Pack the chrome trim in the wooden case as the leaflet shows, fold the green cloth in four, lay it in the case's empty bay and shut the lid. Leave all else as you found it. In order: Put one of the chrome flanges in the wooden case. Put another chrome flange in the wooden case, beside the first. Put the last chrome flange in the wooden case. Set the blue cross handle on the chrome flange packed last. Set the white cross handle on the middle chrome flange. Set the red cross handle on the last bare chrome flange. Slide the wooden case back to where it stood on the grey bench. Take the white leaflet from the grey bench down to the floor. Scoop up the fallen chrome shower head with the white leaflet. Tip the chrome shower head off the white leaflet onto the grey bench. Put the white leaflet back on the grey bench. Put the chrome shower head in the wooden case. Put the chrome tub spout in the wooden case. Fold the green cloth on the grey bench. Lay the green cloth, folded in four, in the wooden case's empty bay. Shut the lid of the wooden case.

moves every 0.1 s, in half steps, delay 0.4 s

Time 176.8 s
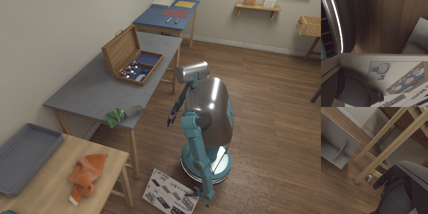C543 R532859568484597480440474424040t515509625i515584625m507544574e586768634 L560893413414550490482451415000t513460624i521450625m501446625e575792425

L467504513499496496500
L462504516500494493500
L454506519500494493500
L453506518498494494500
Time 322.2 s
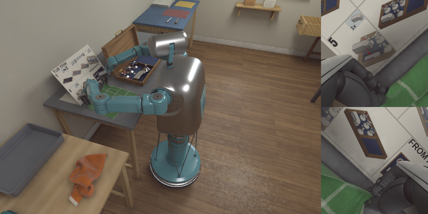C543 R393742577507600498405507532000t514540625i524549625m506550626e479677601 L373742517507600498595493469000t514466624i524455624m506452626e427678446

Rt501486500i501517501m500517500 Lt501508500i502479502m500482500
Rt500485500i500518500m500514500 Lt500510500i500484499m500485500
Rt500492500i500508499m500506500 Lt500505501m500493500
Ri499502499 Lm500498500
hold
R504488502 L502490496
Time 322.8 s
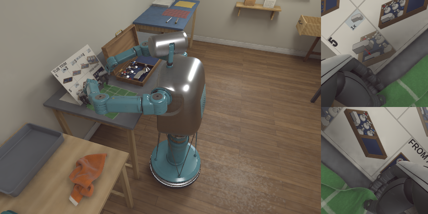C543 R393742577507600498405507532018t515531624i524563626m506564625e479677601 L373742517507600498595493469018t515470624i525438626m507436625e427678446

R512470509e513476518 L505470486
R530448507t500501500 L519448476e497464462
R553434500502500503500 L544434469501500502500e499454446
R570428493502500506500 L562428466501500504500
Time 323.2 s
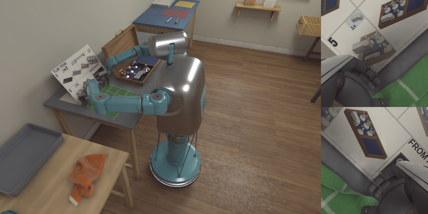C543 R394742577507600498405507532027t515526624i524568625m506567625e479677601 L374742517507600498595493468026t515474625i524432625m507432625e427677445

R578426486501500504500 L571428464501500504500
R579428485501500504500 L571430464501500504500
R578430486501500504500 L572430466501500504500
R570436487501500504500e542464526 L564436469e515462456
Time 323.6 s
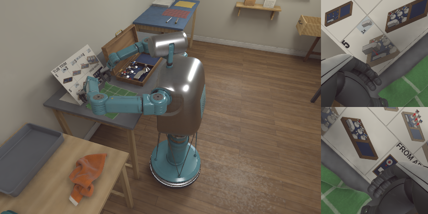C543 R401731578505600499405505532026t515526624i523568625m506567625e486669610 L380731512505600499595495468026t515474625i524432625m507432625e427669435

R556450488501500502500 L552450476500500503500e513466468
R535468493 L532468483
R515486496 L515486494
hold
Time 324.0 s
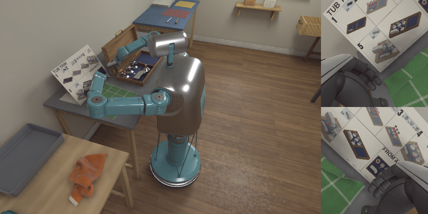C543 R418716575500600499405501532026t515527624i523568625m506567625e497662617 L394716505501600500595499468026t515474625i524432625m507433625e429662423

R500500500500500500500
hold
hold
R500520490500504500500t500496500i500503500m500504500 L494522502500504500500t500502499i500498500m500498500
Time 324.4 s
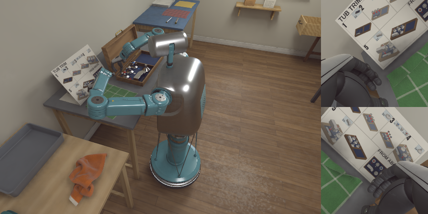C543 R424710574500600500405500532026t515527624i523568625m506567625e499659619 L400710502500600500595500468026t515474625i524432625m507433625e431659420

R500542480500508500500t500495500i500505500m500505500 L486544505502508499500t500505499i500495500m500495500
R501568469500514500500 L479568508502514499500t500505500
R501584462500518500500 L474584509500518500500
R503592460500518500500e454538469 L477592510501518502500e495544506
